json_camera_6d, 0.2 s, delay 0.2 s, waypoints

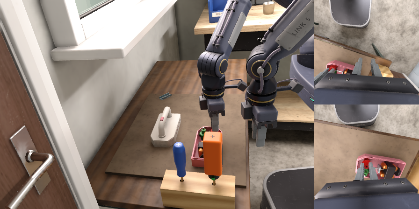R 193 72 909, 14 85 50, 0 51 -86, 13. L 275 92 739, 14 85 51, 0 51 -86, 25. Camera 625, -14 -85 -51
{"right": {"position": [0.193, 0.072, 0.909], "rotation": [0.991, -0.116, -0.073, -0.004, 0.510, -0.860], "gripper": 0.013}, "left": {"position": [0.275, 0.092, 0.739], "rotation": [0.991, -0.116, -0.072, -0.002, 0.514, -0.858], "gripper": 0.025}}

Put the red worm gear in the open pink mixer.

{"right": {"position": [0.196, 0.083, 0.917], "rotation": [0.991, -0.116, -0.073, -0.003, 0.512, -0.859], "gripper": 0.000}, "left": {"position": [0.275, 0.091, 0.739], "rotation": [0.991, -0.116, -0.072, -0.002, 0.513, -0.859], "gripper": 0.025}}
